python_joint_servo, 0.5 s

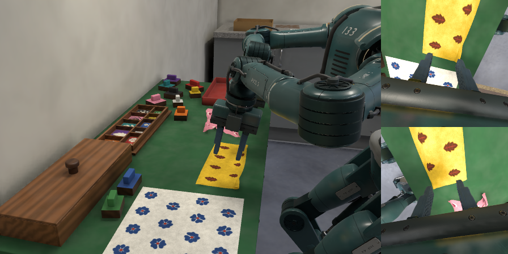R joints 83 7 -87 105 -106 95 8, 375 53 86, 17 0 -99, 98 -2 17, 45. L joints 86 65 -91 129 78 -84 -26, 381 235 85, 17 -1 -99, -99 3 -17, 45. Torso joints 316. Base. Camera 279 1019 490, 22 -89 -40, -97 -24 0
right.servo_j([1.445, 0.119, -1.521, 1.825, -1.855, 1.656, 0.137])
right.gripper.move(0.045)
left.servo_j([1.508, 1.128, -1.580, 2.258, 1.360, -1.459, -0.459])
left.gripper.move(0.045)
torso.move(0.316)
base.move(0.000, 0.000, 0.000)

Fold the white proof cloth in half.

right.servo_j([1.445, 0.117, -1.521, 1.824, -1.855, 1.656, 0.137])
left.servo_j([1.508, 1.129, -1.580, 2.258, 1.360, -1.458, -0.461])
base.move(0.000, 0.039, 0.000)
